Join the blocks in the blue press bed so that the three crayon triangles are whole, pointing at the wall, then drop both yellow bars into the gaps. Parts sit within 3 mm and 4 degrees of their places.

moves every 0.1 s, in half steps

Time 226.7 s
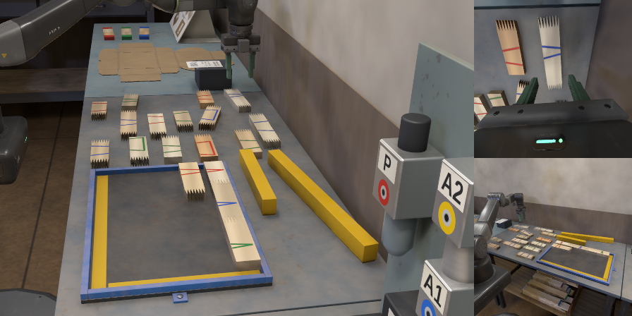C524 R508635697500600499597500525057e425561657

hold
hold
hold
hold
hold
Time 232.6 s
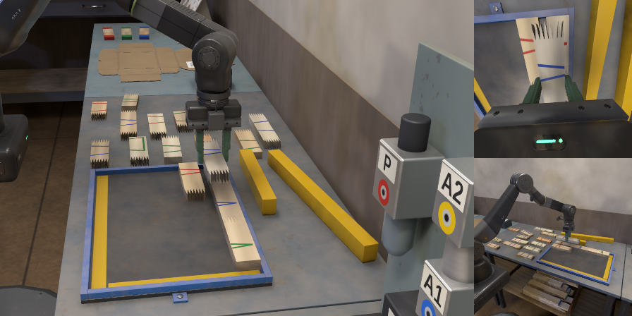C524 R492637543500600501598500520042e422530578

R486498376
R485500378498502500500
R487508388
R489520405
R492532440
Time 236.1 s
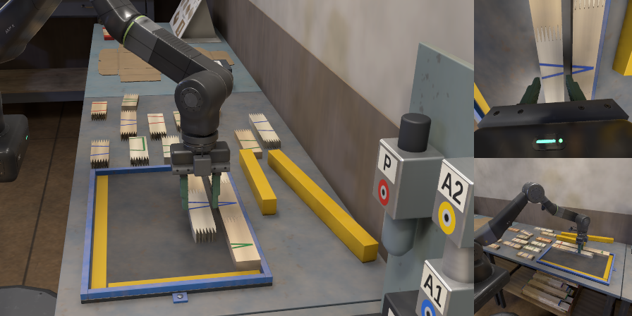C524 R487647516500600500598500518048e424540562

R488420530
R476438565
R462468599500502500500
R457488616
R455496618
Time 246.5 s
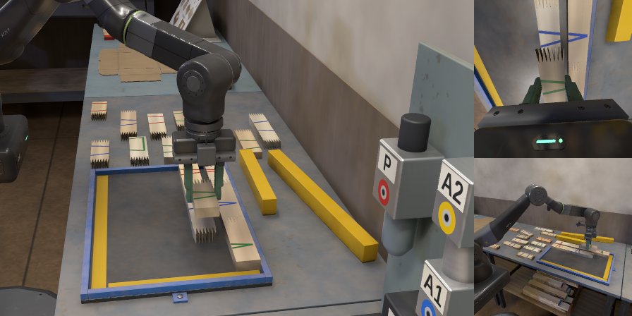C524 R490637501500600500598500518042e424542554

B500456500
B501450500
B501454500
B500465500
B500481500
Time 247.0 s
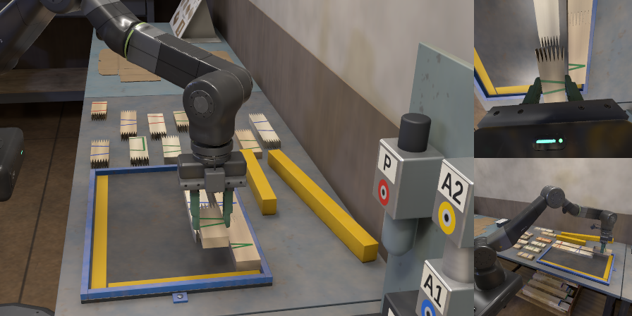C524 R495638477499600501598500518042e428542532

hold
hold
hold
hold
R496500497
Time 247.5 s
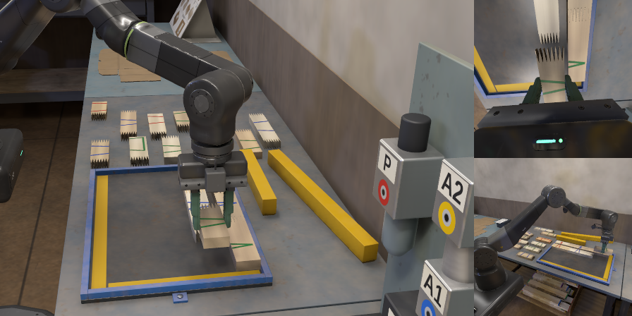C524 R495637477500600500598500518042e428542531

hold
hold
R498500502
R498516500
R498536500
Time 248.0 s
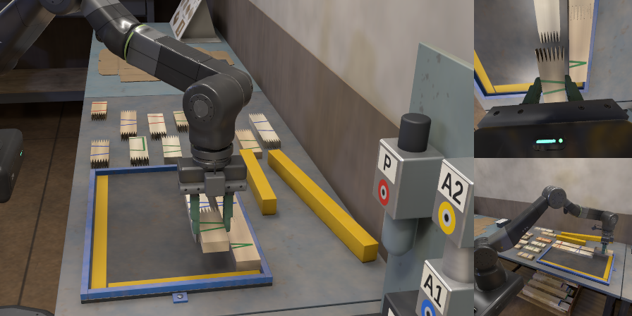C524 R494640476500600500598500518042e428543530

R500552500
R500558502
R497550506
R496538511
R495518519
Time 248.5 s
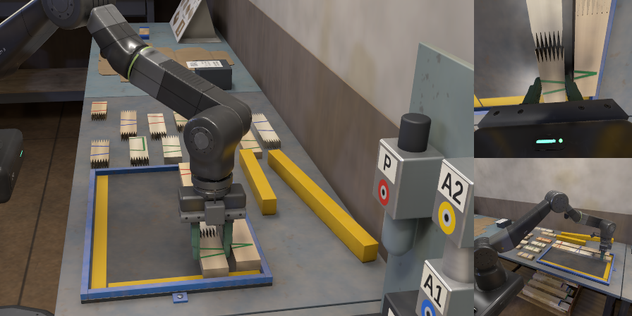C524 R494653478500600500598500518042e432549529

R493506527
R493498529
R493500525500500500510
R493500515500500500506
hold
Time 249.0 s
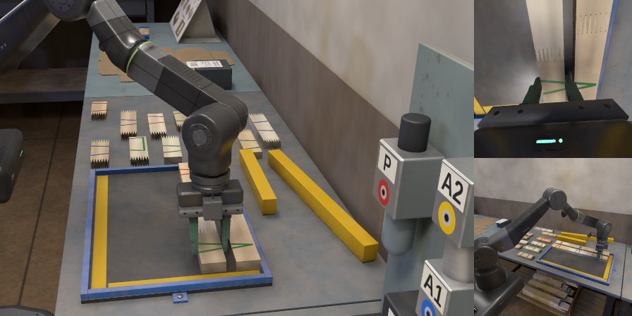C524 R493653482500600500598500518043e431546532

hold
hold
R500496502
hold
hold
hold
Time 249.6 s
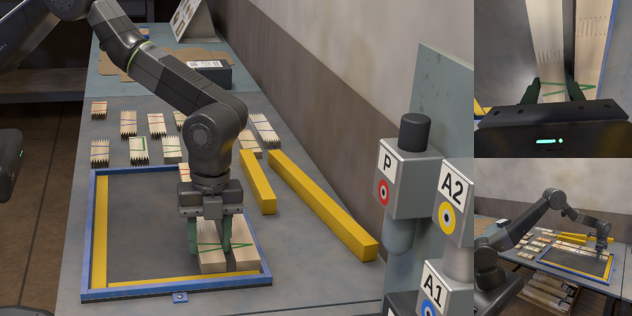C524 R493653483500600500598500518048e431546532

R498476502
R492456509
R473456538
R453472571
R441486593
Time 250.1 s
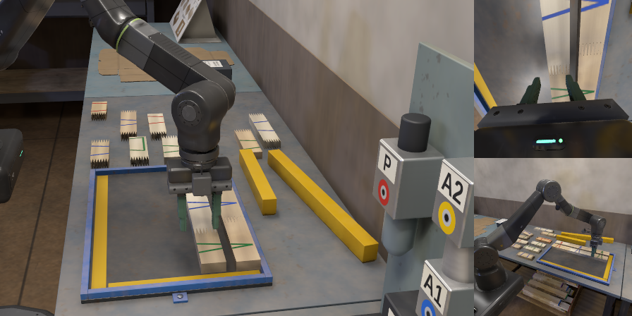C524 R488646491500600500598500518048e426536537

R433494600
R433498602
R436502596
R453520571
R472538542
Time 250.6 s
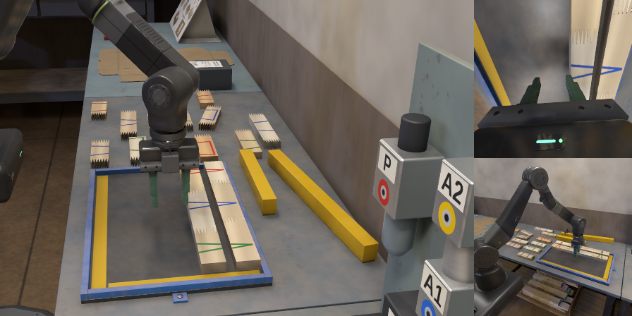C524 R472648516500600500598500518048e419522550

R498536520
R516520511
R525506507
R525500507
R515498505
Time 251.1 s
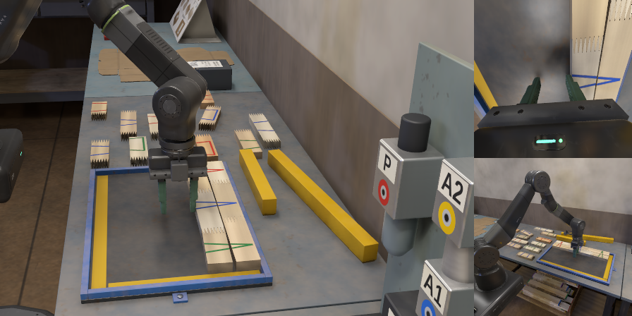C524 R477653519499600500598501518048e423526551

hold
hold
R494496499
R488490498
R488472500
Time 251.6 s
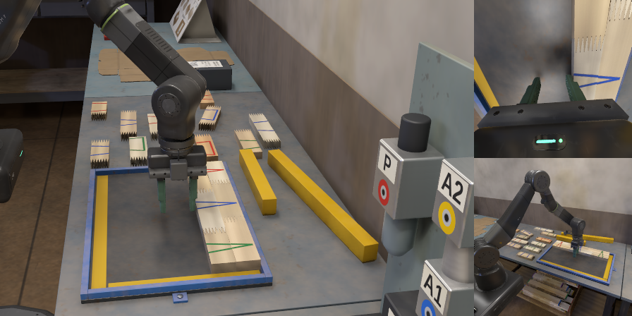C524 R476651518500600500598500518048e422525551

R493452505500500500509
R498432522
R500422545
R502444582
R502476614
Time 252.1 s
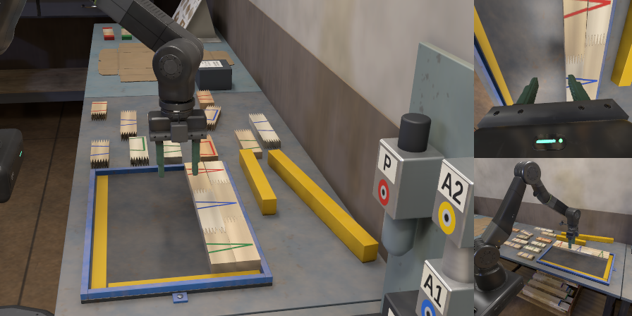C524 R476636531500600500598500518057e414516559

R503494631
R501498630
R501498630
R501498630
R503498631
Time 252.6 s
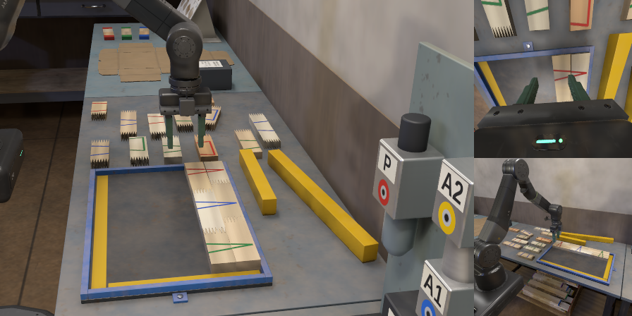C524 R477636566499600500598501518057e412513576

R503498629
R503498629
R501500628
R501500630
R503498631
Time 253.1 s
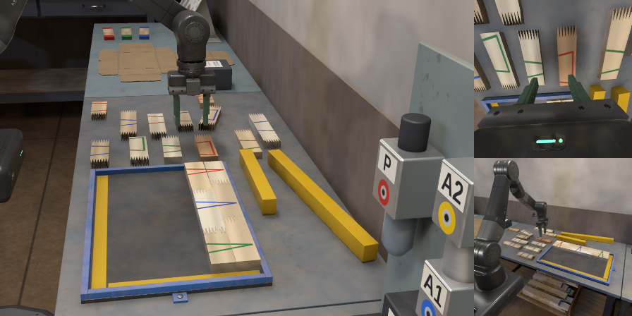C524 R478636601499600500598501518057e410514594

R503498629
R504498627502502498500
R502498626
R501498628
R501500628
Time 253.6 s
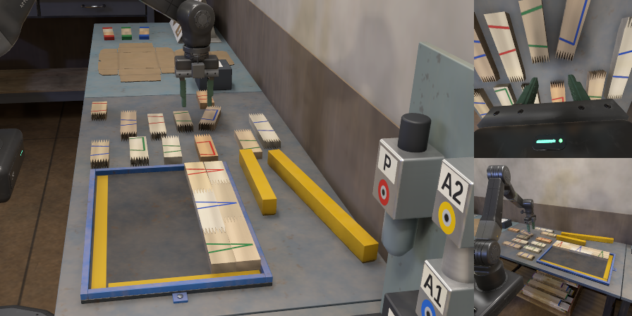C524 R479636636500600500599500517057e410519611

R503498629
R504498627
R504498627
R504498627
R502498626
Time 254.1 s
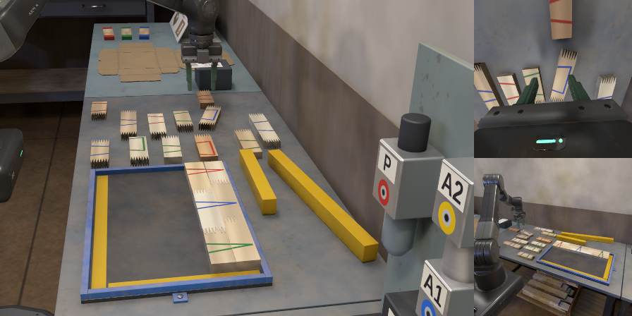C524 R480636668500600500599500517057e410530628

R502498626
R502502624
R502514612
R504528594
R502538557
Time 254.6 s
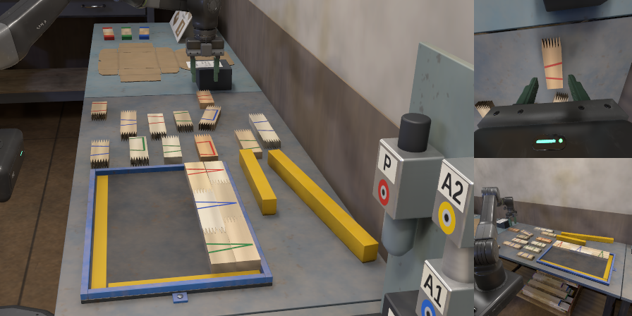C524 R481640701500600500599500517057e411550646

R500538524
R500522502
R498506498
hold
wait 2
R499498496
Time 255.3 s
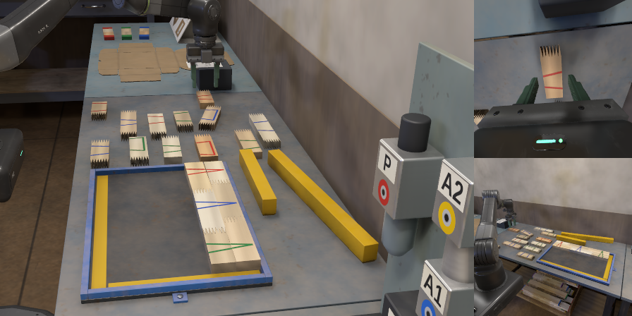C524 R481645703500600500599500517057e412555648

R499498494
hold
hold
hold
R499518494
R497540491
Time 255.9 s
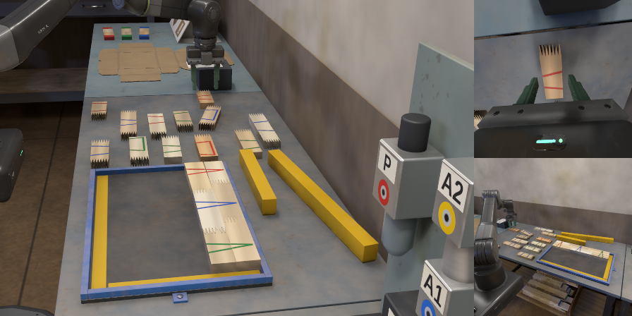C524 R481648702500600500599500517057e412555648

R497548491
R499538496500502500460
R498522498500502500460
R498508498500500500460
hold
